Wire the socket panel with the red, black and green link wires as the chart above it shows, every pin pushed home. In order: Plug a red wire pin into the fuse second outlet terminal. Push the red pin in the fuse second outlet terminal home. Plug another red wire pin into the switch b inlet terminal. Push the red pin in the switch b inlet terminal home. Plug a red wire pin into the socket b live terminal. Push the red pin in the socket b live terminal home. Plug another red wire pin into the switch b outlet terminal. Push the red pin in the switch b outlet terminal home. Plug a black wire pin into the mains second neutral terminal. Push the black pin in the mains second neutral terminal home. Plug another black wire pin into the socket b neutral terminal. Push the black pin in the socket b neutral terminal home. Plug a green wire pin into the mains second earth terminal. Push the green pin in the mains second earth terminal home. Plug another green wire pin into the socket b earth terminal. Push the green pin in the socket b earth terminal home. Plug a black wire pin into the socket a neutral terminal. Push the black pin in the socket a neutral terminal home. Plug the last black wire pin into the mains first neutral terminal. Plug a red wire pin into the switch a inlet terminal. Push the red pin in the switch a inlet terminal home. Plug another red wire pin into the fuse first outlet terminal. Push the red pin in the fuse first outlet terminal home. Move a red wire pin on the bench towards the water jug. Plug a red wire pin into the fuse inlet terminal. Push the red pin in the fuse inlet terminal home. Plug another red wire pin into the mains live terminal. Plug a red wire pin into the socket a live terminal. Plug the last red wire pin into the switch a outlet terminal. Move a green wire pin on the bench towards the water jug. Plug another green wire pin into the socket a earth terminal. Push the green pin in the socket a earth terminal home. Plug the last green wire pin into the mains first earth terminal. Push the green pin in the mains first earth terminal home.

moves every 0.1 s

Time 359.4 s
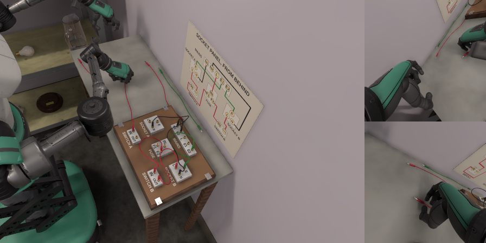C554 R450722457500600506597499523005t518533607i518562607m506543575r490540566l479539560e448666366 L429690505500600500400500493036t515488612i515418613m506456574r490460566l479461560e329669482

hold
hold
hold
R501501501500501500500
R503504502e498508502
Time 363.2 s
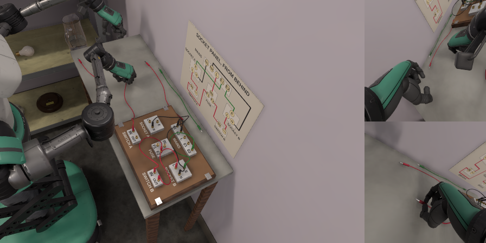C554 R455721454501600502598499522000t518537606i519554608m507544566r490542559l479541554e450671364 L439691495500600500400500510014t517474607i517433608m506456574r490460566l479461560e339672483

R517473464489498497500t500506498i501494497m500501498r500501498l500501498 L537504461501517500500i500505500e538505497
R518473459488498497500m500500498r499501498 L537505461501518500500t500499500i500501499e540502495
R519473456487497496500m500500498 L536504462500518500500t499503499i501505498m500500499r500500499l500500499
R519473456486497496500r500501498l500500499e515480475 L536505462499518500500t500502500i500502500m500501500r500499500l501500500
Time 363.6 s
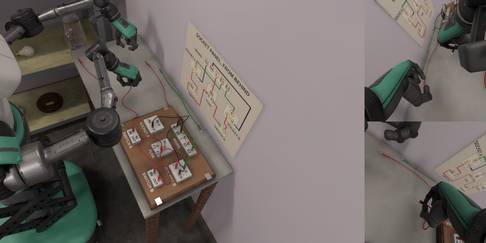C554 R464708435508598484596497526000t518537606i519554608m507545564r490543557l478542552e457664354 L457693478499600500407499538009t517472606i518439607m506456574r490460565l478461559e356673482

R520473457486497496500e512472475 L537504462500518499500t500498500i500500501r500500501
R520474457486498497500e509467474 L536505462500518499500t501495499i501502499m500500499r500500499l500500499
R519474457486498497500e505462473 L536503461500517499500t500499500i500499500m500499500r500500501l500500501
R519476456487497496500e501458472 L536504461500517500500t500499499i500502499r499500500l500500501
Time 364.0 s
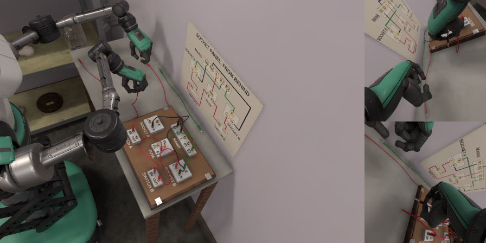C554 R472699419513594468595497530000t518537606i519554608m507545563r490543556l478542551e461651343 L471695464500600500418500557005t518468606i519439607m506457573r490460565l479461559e375674475

R520480455487497496500 L536504462500518500500t500496499i500504499m500500498r500500498l500500499
R521486453487498496500e499471469 L536504463500517499500t500499500i500501500m500500501r500500499l500500499
R522493452486498497500e499477470 L533504466501516499500t500500501i500498501r500500501l501500500
R522496452486498496500e496475468 L528503471501513500500l500500501
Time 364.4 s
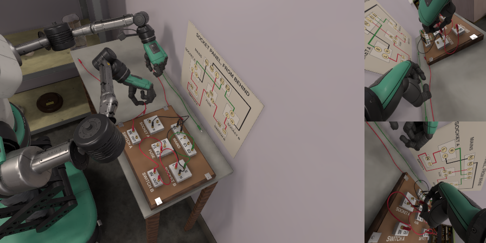C554 R482692399520585452594497534000t518537606i519554608m507545563r490543556l478542551e462638330 L486697449500600500435499576004t518467606i518440607m507456574r490460565l479461559e394671462

R522498451487498496500e497483470 L520501479500510500500r500500501l500500501
R521500451487498496500e499491469 L512502486500506499500
R521503452487497496500e501498467 L506500494500503499500
R520506455487497496500e501502472
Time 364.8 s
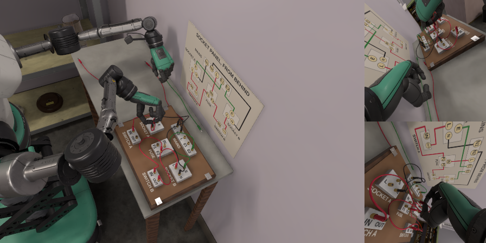C554 R493692376528572437592498539000t518538606i519554608m507545563r490543556l478542551e462633316 L493698443500600500444500583005t518468606i518438608m506456575r490460566l478461560e402667452

R517512462488498497500e501503478
R513518470490499498500
R508521482493499498500
R504521491495499498500
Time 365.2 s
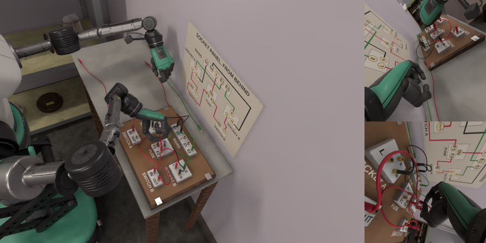C554 R499699365532562429591500541000t518538606i519554608m507545563r490543556l478542551e463636310 L492698443500600500444500583005t518468606i518438608m506456575r490460566l478461560e402667452

R502515497
R500508499
R500503500
hold
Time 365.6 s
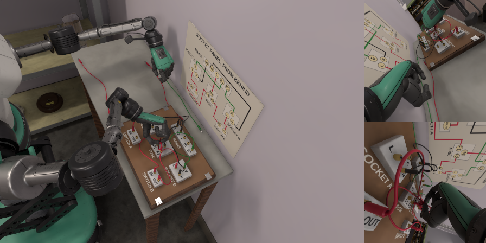C554 R499703364533561428591500541000t518538606i519554608m507545563r490543556l478542551e464638311 L492698443500600500444500583005t518468606i518438608m506456575r490460566l478461560e402667452

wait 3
R499498500
R499496499
R500494500
R500494500
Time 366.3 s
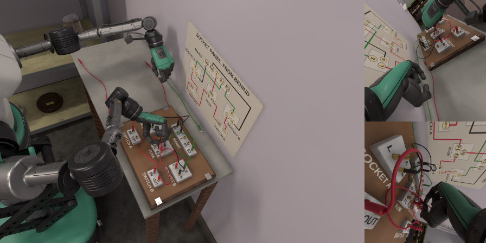C554 R499702364533561428591500541000t518538606i519554608m507545563r490543556l478542551e463637310 L492698443500600500444500583005t518468606i518438608m506456575r490460566l478461560e402667452

hold
hold
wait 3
R500501500
R499503499
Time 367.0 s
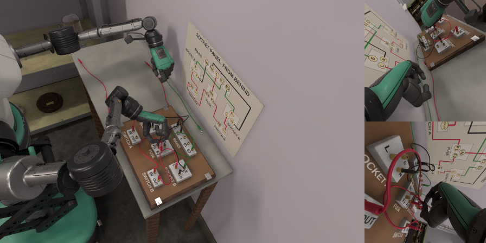C554 R499701364533561428591500541000t518538606i519554608m507545563r490543556l478542551e463637310 L492698443500600500444500583005t518468606i518438608m506456575r490460566l478461560e402667452

R499505499
R499507499
R499507499
R499507499
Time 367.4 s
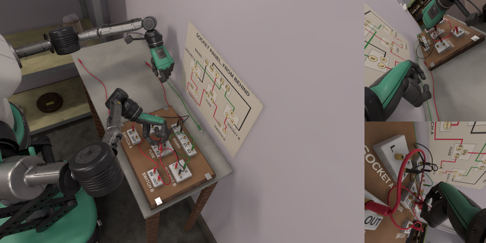C554 R499703364533561428591500541000t518538606i519554608m507545563r490543556l478542551e464638311 L492698443500600500444500583005t518468606i518438608m506456575r490460566l478461560e402667452

R499507499
R499506500e500499502
R499504502
R498503503502500500500
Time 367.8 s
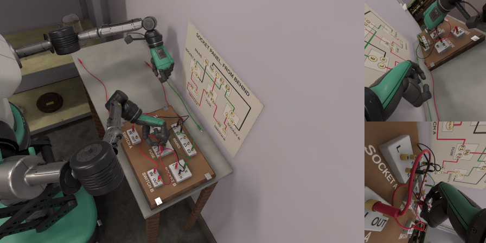C554 R498705364533561428591499541000t517538606i519554608m507545563r490543556l478542551e464638312 L492698443500600500444500583005t518468606i518438608m506456575r490460566l478461560e402667452

R498502503506500500500
R497500504509499499500
R497499506512498498500
R496498506513498497500 L500500500
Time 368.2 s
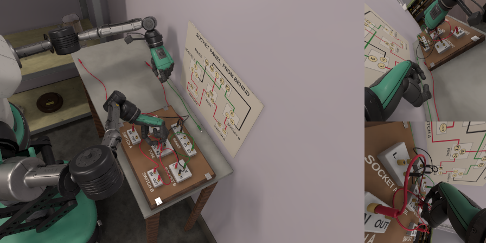C554 R497706366534569436591493542000t516538606i519554608m507545563r490543556l478542551e464639308 L492698443500600500444500583005t518468606i518438608m506456575r490460566l478461560e402667452

R497499505512499498500
R498499504509500498500
hold
hold
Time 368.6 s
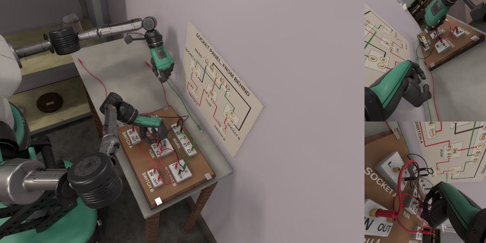C554 R497705368536575445590486541000t516537606i519554608m507545563r490543556l478542551e464640305 L492698443500600500444500583005t518468606i518438608m506456575r490460566l478461560e402667452

hold
hold
hold
R500501501t503508496i502492495
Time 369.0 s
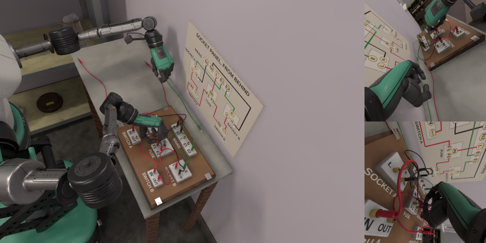C554 R497705368536575445590486541000t516537606i519554608m507545563r490543556l478542551e464640305 L492698443500600500444500583005t518468606i518438608m506456575r490460566l478461560e402667452

R500502501t503511494i503488493
R499504500
R499506499t503512493
R500508499i503488492
